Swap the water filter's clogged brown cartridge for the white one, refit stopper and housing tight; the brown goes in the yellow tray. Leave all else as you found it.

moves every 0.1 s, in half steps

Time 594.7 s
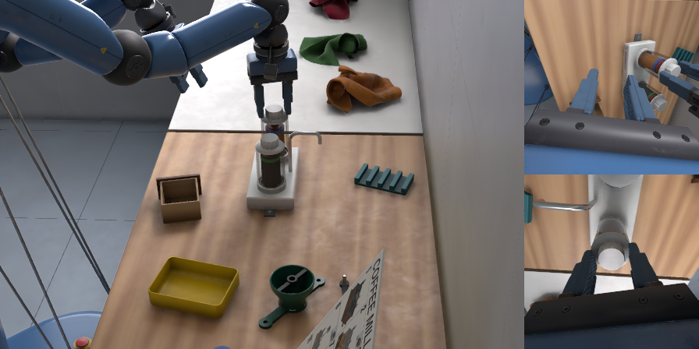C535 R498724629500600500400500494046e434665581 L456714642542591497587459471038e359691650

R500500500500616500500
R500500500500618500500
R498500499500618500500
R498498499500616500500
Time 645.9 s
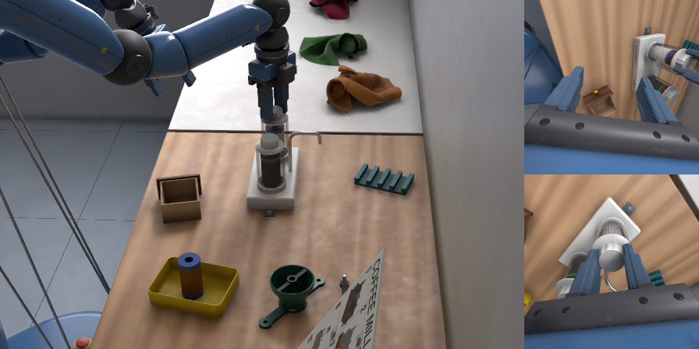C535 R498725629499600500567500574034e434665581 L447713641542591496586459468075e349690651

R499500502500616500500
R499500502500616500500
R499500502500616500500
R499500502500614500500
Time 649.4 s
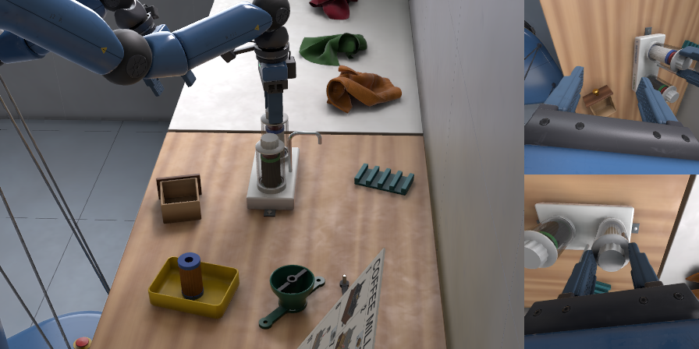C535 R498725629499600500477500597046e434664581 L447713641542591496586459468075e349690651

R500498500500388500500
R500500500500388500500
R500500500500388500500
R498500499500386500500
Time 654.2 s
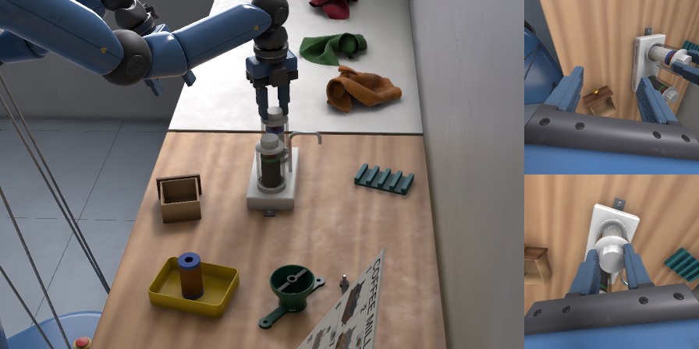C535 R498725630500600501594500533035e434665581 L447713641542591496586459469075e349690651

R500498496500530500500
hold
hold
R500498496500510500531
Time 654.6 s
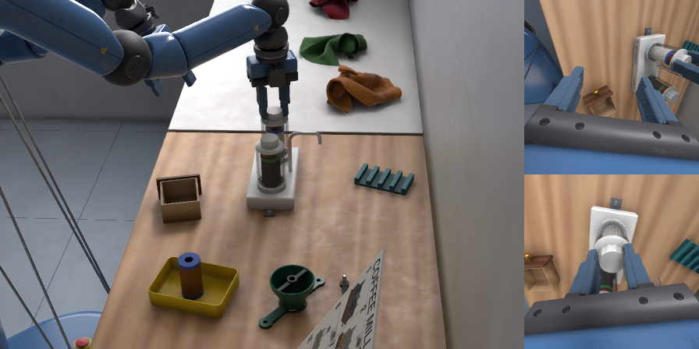C535 R498725629500600501597500524035e434665581 L447713641542591496586459469075e349690651

hold
hold
hold
hold
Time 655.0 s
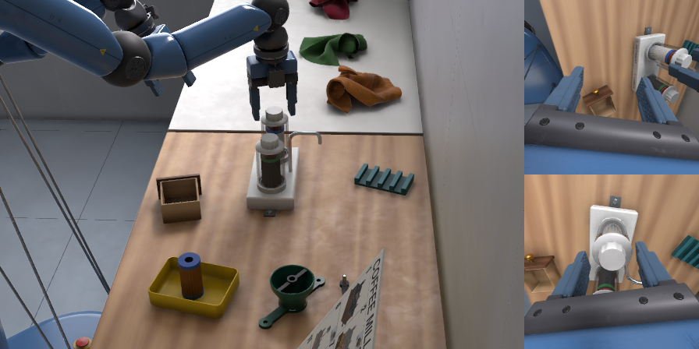C535 R498725629500600501598500521066e433665581 L447713641542591496586459468075e349690651

hold
R499496502
R499482502
R498464499
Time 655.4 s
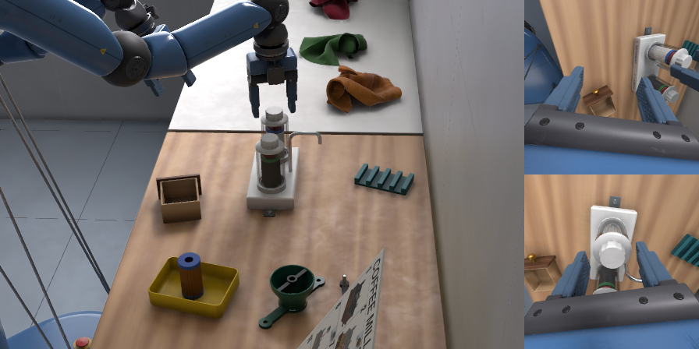C535 R498722629500600501598500520066e433665581 L447713641542591496586459468075e349690651

R494446487502502494500
R485438473506504490528
R475452454511504483500
R468468438516506476500
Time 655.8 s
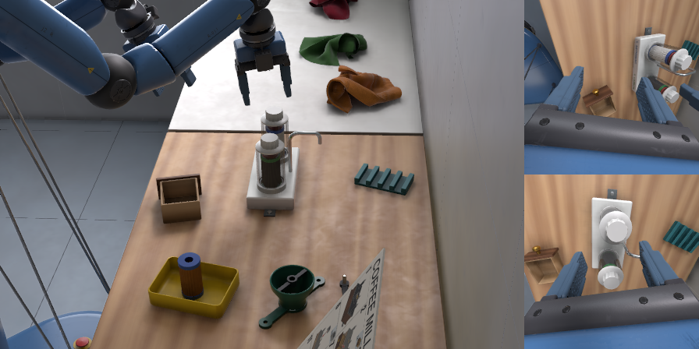C535 R494711622511599507598488517081e427673575 L447713641542591496586459468075e349690651

R462474427517508472500
R457470419521510469500
R460470422520508471500
R469478443515506478500
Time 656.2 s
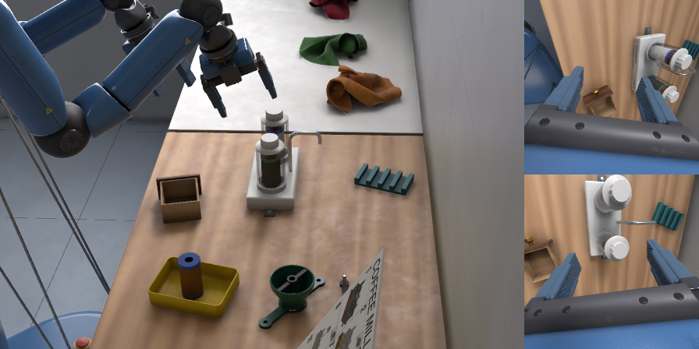C535 R485704605533592520594465507094e408686558 L447713641542591496586459468075e349690651

R483488467510504487500
R492496486
hold
hold
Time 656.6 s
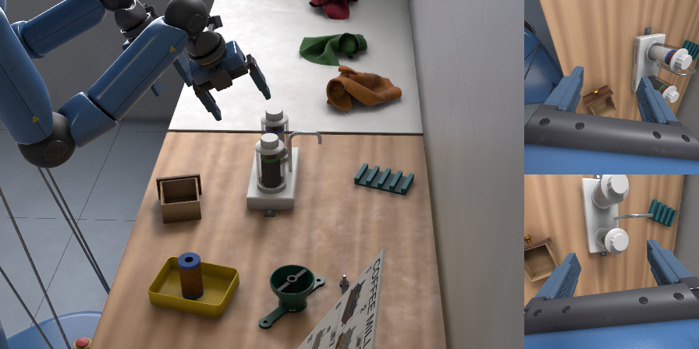C535 R484703603536590522592462505094e402689554 L447713641542591496586459468075e349690651

hold
hold
hold
R500498500
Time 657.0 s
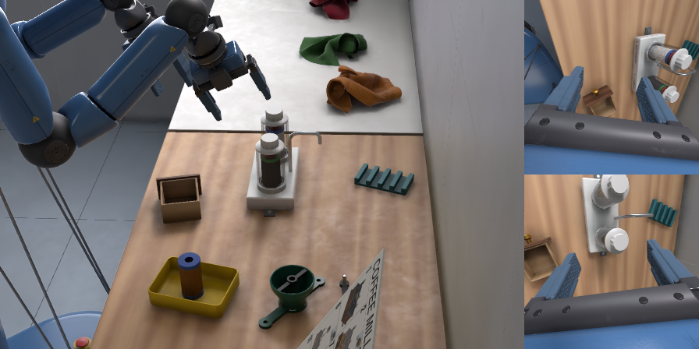C535 R484703602536590522592462505094e402689554 L447713641542591496586459468075e349690651

hold
hold
hold
hold
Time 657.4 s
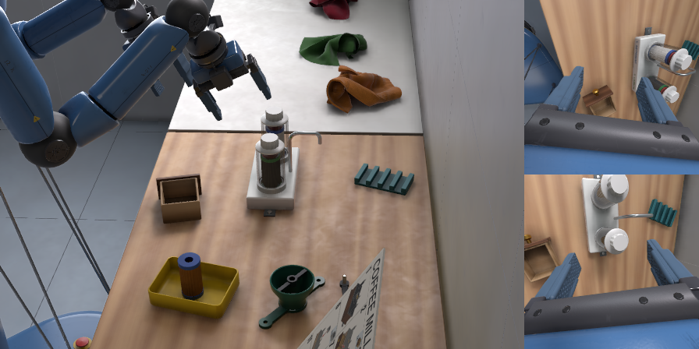C535 R484703603536590522592462505094e402689554 L447713641542591496586459468075e349690651

hold
hold
hold
hold
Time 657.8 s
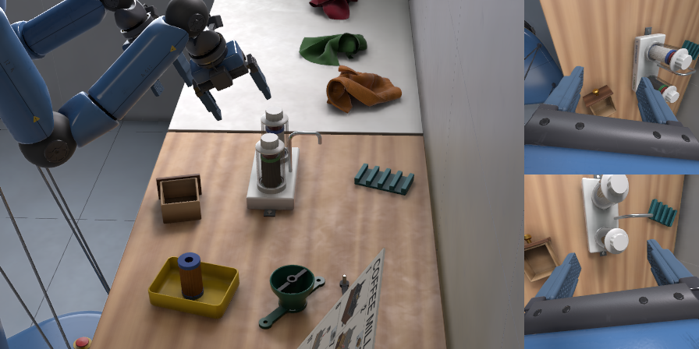C535 R484703603536590522592462505094e402689554 L447713641542591496586459468075e349690651

done
